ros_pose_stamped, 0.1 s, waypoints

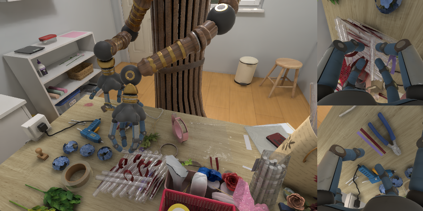R 125 -534 839, 0 0 -100, 75 -66 0, 43, tips 0 -32 179, 143 0 160, 0 31 179, -145 0 157. L 415 -561 824, 40 -30 -87, -92 -19 -35, 44, tips 0 32 179, 32 0 179, 0 -31 179, -31 0 179. Camera 868 -619 1361, -72 32 -61, 43 90 -3
right_pose: {position: {x: 0.1251, y: -0.5343, z: 0.8387}, orientation: {x: 0.910, y: 0.415, z: -0.001, w: 0.002}}
right_gripper: {position: 0.0432}
right_thumb: {thumb_x: 0.0000, thumb_y: -0.0316, thumb_z: 0.1790}
right_index: {index_x: 0.1428, index_y: 0.0001, index_z: 0.1605}
right_middle: {middle_x: 0.0000, middle_y: 0.0311, middle_z: 0.1786}
right_ring: {ring_x: -0.1455, ring_y: -0.0003, ring_z: 0.1574}
left_pose: {position: {x: 0.4148, y: -0.5614, z: 0.8241}, orientation: {x: -0.728, y: 0.635, z: -0.258, w: 0.018}}
left_gripper: {position: 0.0436}
left_thumb: {thumb_x: 0.0000, thumb_y: 0.0317, thumb_z: 0.1787}
left_index: {index_x: 0.0318, index_y: -0.0002, index_z: 0.1791}
left_middle: {middle_x: -0.0001, middle_y: -0.0315, middle_z: 0.1787}
left_ring: {ring_x: -0.0315, ring_y: 0.0003, ring_z: 0.1793}

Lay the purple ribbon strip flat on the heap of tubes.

right_pose: {position: {x: 0.1250, y: -0.5341, z: 0.8386}, orientation: {x: 0.909, y: 0.416, z: 0.003, w: 0.000}}
right_gripper: {position: 0.0431}
right_thumb: {thumb_x: 0.0000, thumb_y: -0.0314, thumb_z: 0.1785}
right_index: {index_x: 0.1472, index_y: 0.0001, index_z: 0.1561}
right_middle: {middle_x: 0.0000, middle_y: 0.0315, middle_z: 0.1788}
right_ring: {ring_x: -0.1456, ring_y: -0.0003, ring_z: 0.1572}
left_pose: {position: {x: 0.4104, y: -0.5591, z: 0.8491}, orientation: {x: -0.729, y: 0.635, z: -0.256, w: 0.015}}
left_gripper: {position: 0.0441}
left_thumb: {thumb_x: 0.0000, thumb_y: 0.0322, thumb_z: 0.1787}
left_index: {index_x: 0.0325, index_y: -0.0004, index_z: 0.1792}
left_middle: {middle_x: -0.0002, middle_y: -0.0323, middle_z: 0.1787}
left_ring: {ring_x: -0.0316, ring_y: 0.0004, ring_z: 0.1793}
